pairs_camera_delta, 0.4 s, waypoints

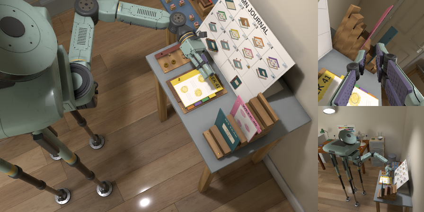R 194 -133 1408, 49 83 -26, -69 19 -69, 18. Base. Camera 2198, -3 -37 -93

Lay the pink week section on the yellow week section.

position x=+48 y=+58 z=-64 rotation rx=+9.7 ry=+24.0 rz=-7.5 | base forward=+0 left=+0 turn_left=+0.0
